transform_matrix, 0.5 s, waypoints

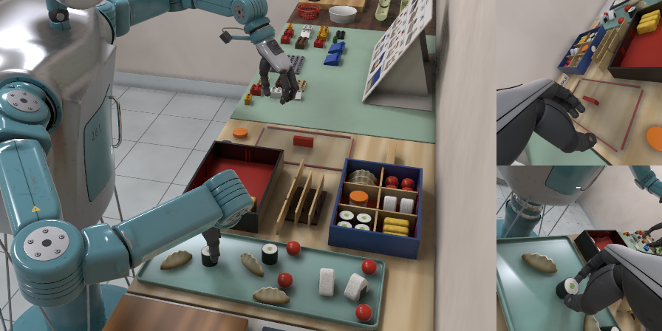R 422 -239 836, 1 0 -100, -27 96 0, 13, tips 15 27 124, 16 66 126, 6 44 71. L 529 259 911, 0 0 -100, -77 64 0, 40, tips 15 -20 124, 21 -74 125, 4 -74 125. Base. Camera 550 -1079 1590, -6 83 -55, 100 6 -1
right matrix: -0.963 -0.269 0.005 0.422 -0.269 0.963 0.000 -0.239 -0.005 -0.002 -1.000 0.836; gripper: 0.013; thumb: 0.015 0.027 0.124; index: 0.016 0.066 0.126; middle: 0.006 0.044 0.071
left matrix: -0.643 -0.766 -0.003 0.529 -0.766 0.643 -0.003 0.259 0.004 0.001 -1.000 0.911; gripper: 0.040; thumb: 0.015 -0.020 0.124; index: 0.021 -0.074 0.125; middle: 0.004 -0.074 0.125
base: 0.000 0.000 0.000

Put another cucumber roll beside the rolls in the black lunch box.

right matrix: -0.961 -0.278 -0.004 0.422 -0.278 0.961 -0.001 -0.238 0.004 0.000 -1.000 0.850; gripper: 0.000; thumb: 0.016 0.032 0.123; index: 0.015 0.061 0.125; middle: 0.006 0.044 0.069
left thumb: 0.015 -0.019 0.124
